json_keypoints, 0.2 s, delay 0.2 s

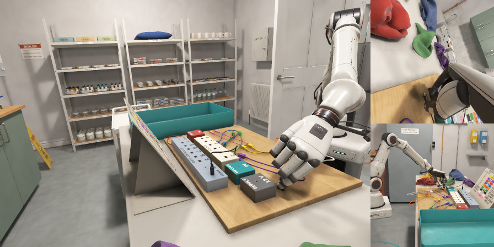R 708 142 50, 23 -45 -87, 94 33 8, 8, tips 21 46 176, 22 87 178, 9 62 106, -14 57 94, -30 55 84. Base. Camera 1209 407 388, -53 -80 -29, -82 57 -6
{"arm": {"points": [680.3, 195.7, 153.5, 694.5, 137.5, 48.6, 720.8, 146.7, 50.8], "thumb": [21.5, 45.5, 176.4], "index": [22.1, 87.2, 178.0], "middle": [9.2, 62.4, 105.9], "ring": [-13.7, 57.0, 93.9], "little": [-30.0, 55.1, 84.3]}, "base": [0.0, 0.0, 0.000]}

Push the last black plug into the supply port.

{"arm": {"points": [680.6, 195.5, 141.7, 695.9, 137.9, 36.6, 722.1, 147.0, 39.1], "thumb": [21.9, 45.1, 176.9], "index": [22.0, 87.7, 178.0], "middle": [9.1, 62.2, 105.9], "ring": [-13.7, 57.0, 94.1], "little": [-29.6, 55.1, 84.3]}}
